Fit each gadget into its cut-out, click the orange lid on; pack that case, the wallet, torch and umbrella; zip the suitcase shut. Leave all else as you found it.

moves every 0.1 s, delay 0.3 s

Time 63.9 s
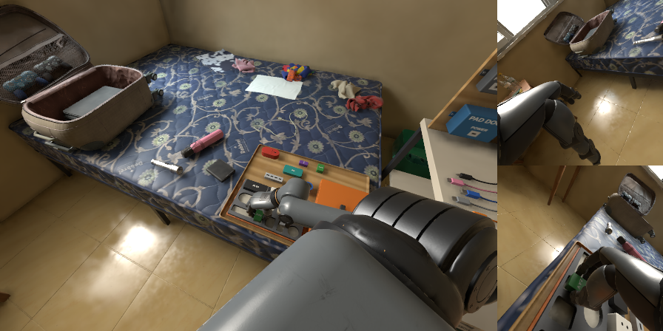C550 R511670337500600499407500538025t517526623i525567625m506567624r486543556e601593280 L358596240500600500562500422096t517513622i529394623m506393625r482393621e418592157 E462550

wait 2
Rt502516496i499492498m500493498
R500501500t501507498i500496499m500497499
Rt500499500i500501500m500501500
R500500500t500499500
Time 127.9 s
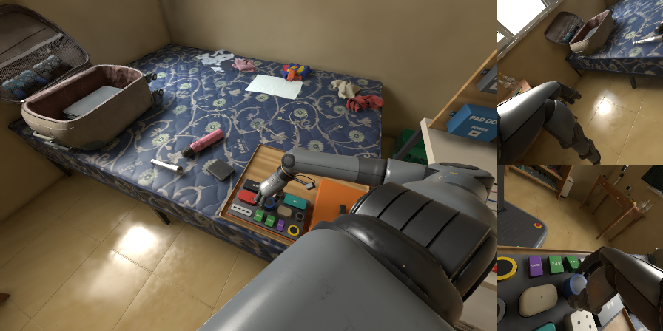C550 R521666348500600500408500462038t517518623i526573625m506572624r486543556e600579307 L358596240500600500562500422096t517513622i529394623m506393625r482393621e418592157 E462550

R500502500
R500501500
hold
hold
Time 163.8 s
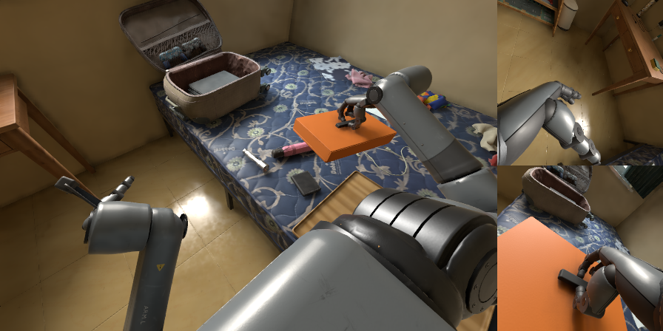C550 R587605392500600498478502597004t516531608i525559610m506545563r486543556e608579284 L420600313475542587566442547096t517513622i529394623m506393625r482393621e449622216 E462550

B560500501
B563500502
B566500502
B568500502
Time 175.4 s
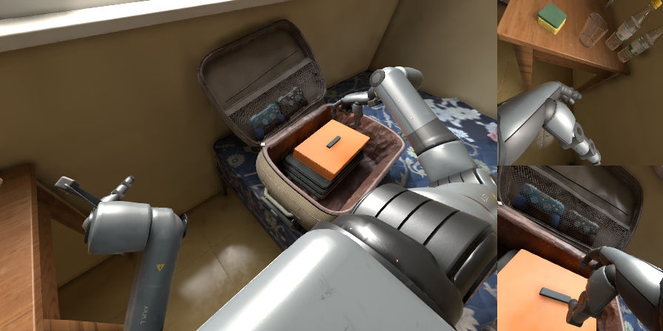C550 R593614409500600500449500586039t517509615i527584617m506544575r487540567e604578302 L420601314475542587566442547096t517513622i529394623m506393625r482393621e449622217 E462550

Rt501475487i502522490m500571504r493585517
hold
Rt500496495r497527489
Rr499509495
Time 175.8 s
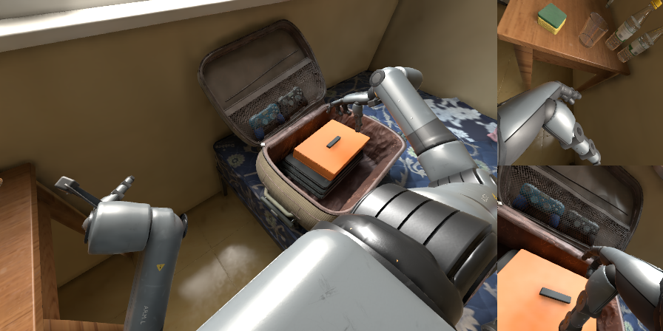C550 R593614409500600500449500586096t516470614i531624610m506605616r484586616e604578302 L420601314475542587566442547096t517513622i529394623m506393625r482393621e449622217 E462550

Rt500499498
B500500498
B500500492
B500500483
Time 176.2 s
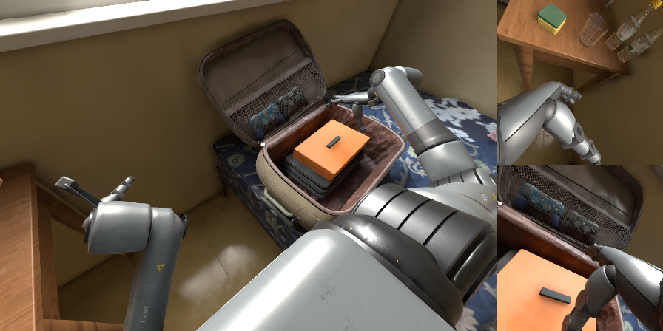C550 R593614409500600500449500586096t517463606i532629606m506630607r480630605e604578302 L420601314475542587566442547096t517513622i529394623m506393625r482393621e449622217 E462550

B500500472
R501500499 B500500463
L501500500 B500500455
R501500499 L501500501 B500500448
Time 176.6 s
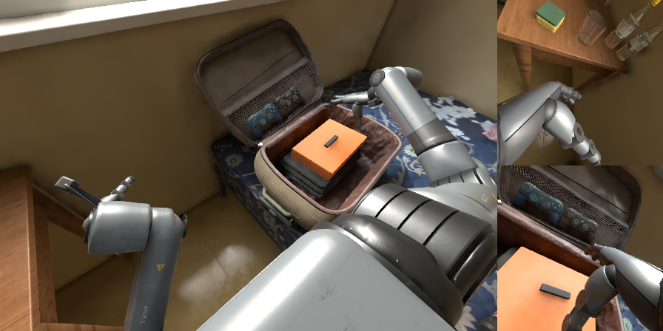C550 R593614409500600500449500586096t517463606i532629606m506631607r479631604e605578301 L420601314475542587566442547096t517513622i529394623m506393625r482393621e449622217 E462550

B500500441
B500500435
R501500499 B500500430
B500500425
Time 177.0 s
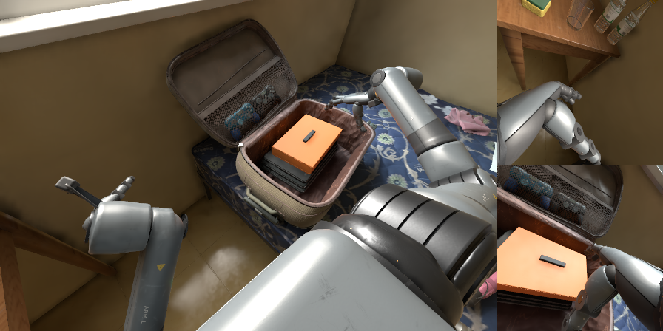C550 R594614409500600500449500586096t517463606i532629606m506631607r479631604e606578299 L420601314475542587566442547096t517513622i529394623m506393625r482393621e449622218 E462550

B500500421
R501499500 B500500419
B500500419
B500500419
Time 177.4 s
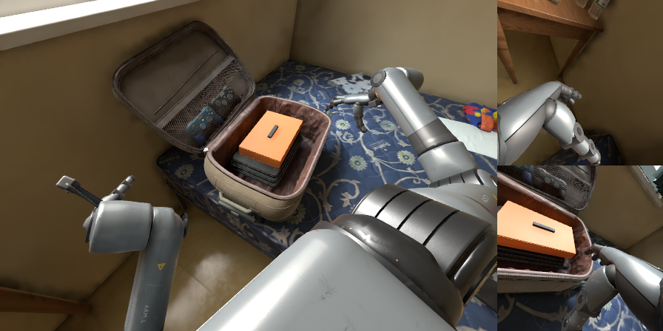C550 R594614409500600500449500586096t517463606i532629606m506631607r479631604e606578298 L420601314475542587566442547096t517513622i529394623m506393625r482393621e449622219 E462550

B500500419
B500500421
B500500425
B500500430
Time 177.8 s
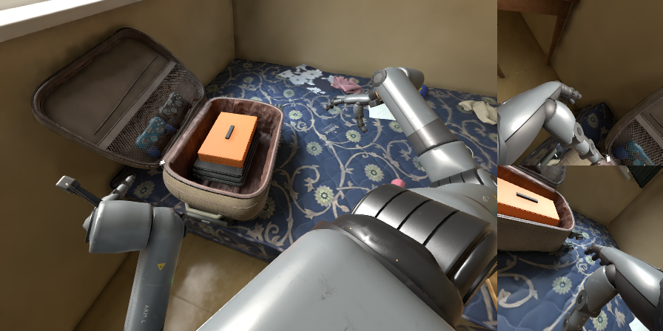C550 R594614409500600500449500586096t517463606i532629606m506631607r479631604e606578298 L420601314475542587566442547096t517513622i529394623m506393625r482393621e449622219 E462550

R499500500 B500500436
B500500443
R499500500 B500500450
B500500457
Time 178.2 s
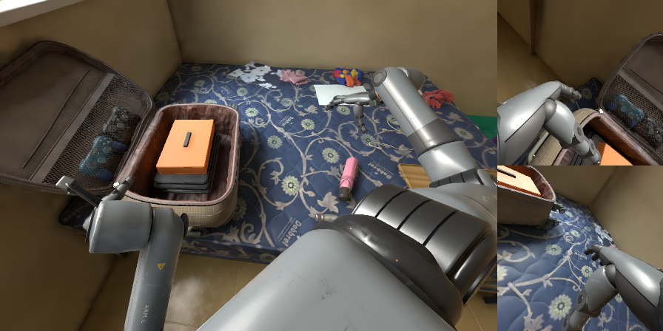C550 R594614409500600500449500586096t517463606i532629606m506631607r479631604e604578302 L420601314475542587566442547096t517513622i529394623m506393625r482393621e449622217 E462550

B500500466
R499499500 B500500475
R498499500 L499500499 B500500484
R497500501
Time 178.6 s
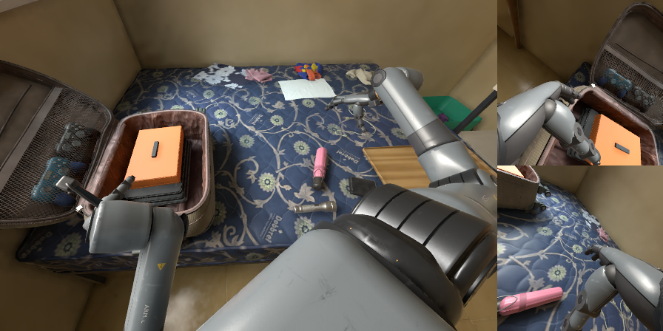C550 R594614409500600500449500586096t517463606i532629606m506631607r479631604e604578301 L420601314475542587566442547096t517513622i529394623m506393625r482393621e449622218 E462550

R498500501 L499500499
hold
hold
hold
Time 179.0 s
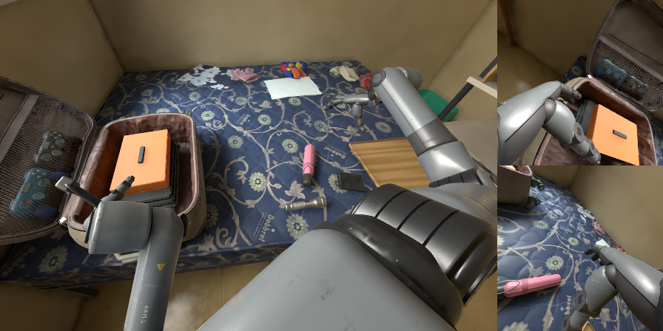C550 R593614409500600500449500586096t517463606i532629606m506631607r479631604e604578302 L420600314475542587566442547096t517513622i529394623m506393625r482393621e449622217 E462550

R505510493500504500500t500502501i500498502m500498502r500497503 L489498493500499501500
R510521486500509500500t500506506i499493507m500493507r501491507 L477497486499499502500
R515533478500515500500t500511510i499488510m500489510r501487510 L468495480499499502500
R519540472500518500500t500511508i499487509m500488509r501487510 L463494477499498502500e487500484
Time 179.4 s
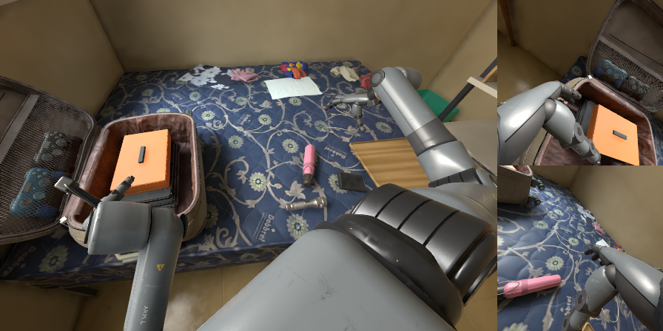C550 R593614409500600500450500586096t517463606i532629606m506631607r479631604e604579300 L419600313474542587566442547096t517513622i529394623m506393625r482393621e449622216 E462550

R521546469500520500500t500512506i499487508m500487508r501489508 L461494476499498503500e485499483
R521547469500521500500t500509504i499494504m500494504r501494504 L461494476499498503500e487499483
R522547468500521500500i500497503m500496503r500496502 L461494476499498503500e489499484
R522547469500520500500t500494498i500499500m500501500 L461494476499498503500e490498485
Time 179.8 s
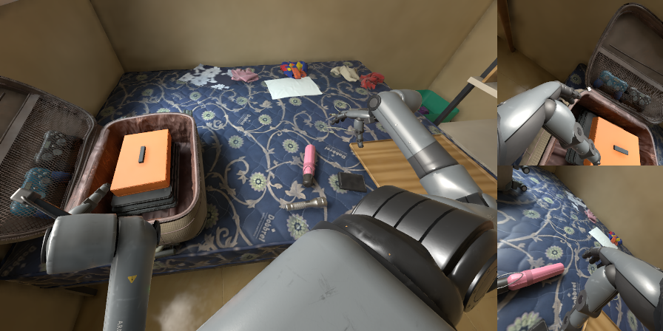C550 R601630399500600500471500596096t517474616i530617617m506619617r481618615e605587285 L405598304471542586567445550096t517513622i529394623m506393625r482393621e444623209 E462550

R518544473500518500500t500503501i500493502m500496501 L461494476499498503500e490498486
R513539480500514499500t500498498i500499501m500498501 L461494475499497503500e490497486
R507531489500507499500t500504501i500501500 L461494475498497503500e490497487
R503523495 L461494476498498503500e490496488
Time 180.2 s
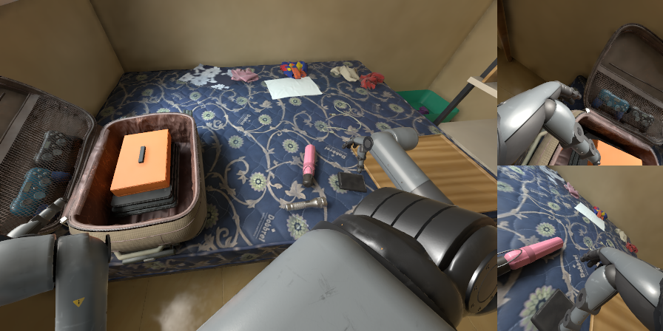C550 R610650385499600500502500600096t517479618i530612620m506614621r481612618e600596272 L388596294468542585568448552096t517513622i529394623m506393625r482393621e439622202 E462550

R501513499 L460496476499498503500e491497488
R500504500 L460497476499497503500e491497488
L460499476499497504500e491496488
R500499500500501500500 L460500477499498503500e492495488
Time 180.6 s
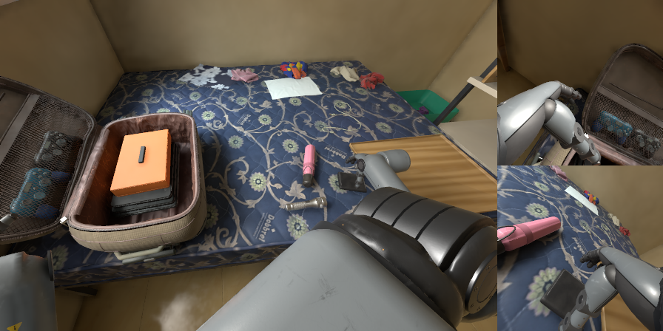C550 R613662381500600500512500599096t517481619i530611621m506612622r481612618e596600270 L373594284464543583569452555096t517513622i529394623m506393625r482393621e436621198 E462550

L460502477499498503500e492495490
R500500500500500500500 L460503478499498503500e492495491
L459505478499497503500e491495492
L461506479499497503500e491495493
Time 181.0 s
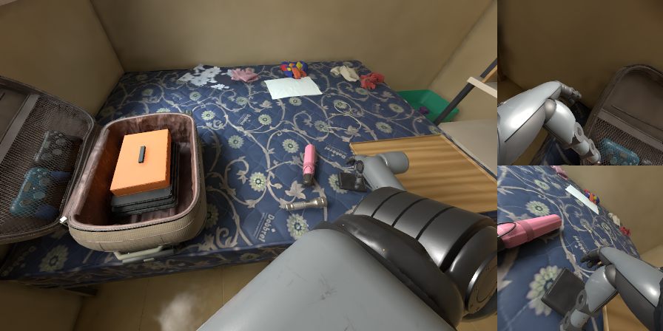C550 R613663381500600500513500599096t517482619i530611620m506612622r481612618e596600270 L353593273459542581569456557096t517513622i529394623m506393625r482393621e431618192 E462550

L468505483499498503500e493496494
L478503488
L488502494
hold
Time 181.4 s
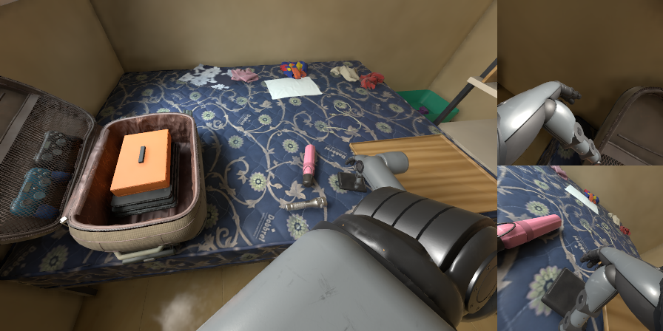C550 R613663381500600500512500599096t517482619i530611620m506612622r481612618e596600270 L335595263455541579569460560096t517513622i529394623m506393625r482393621e427616189 E462550

L500500500
hold
hold
hold
